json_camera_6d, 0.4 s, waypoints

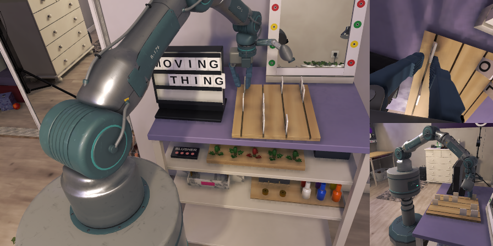R 235 -150 1168, 11 75 65, 98 3 -21, 18. Camera 638, -11 -80 -58
{"arm": {"position": [0.235, -0.150, 1.168], "rotation": [0.180, -0.655, 0.734, 0.977, 0.034, -0.209], "gripper": 0.018}}

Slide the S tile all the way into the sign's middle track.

{"arm": {"position": [0.233, -0.143, 1.172], "rotation": [0.180, -0.656, 0.733, 0.977, 0.033, -0.210], "gripper": 0.018}}
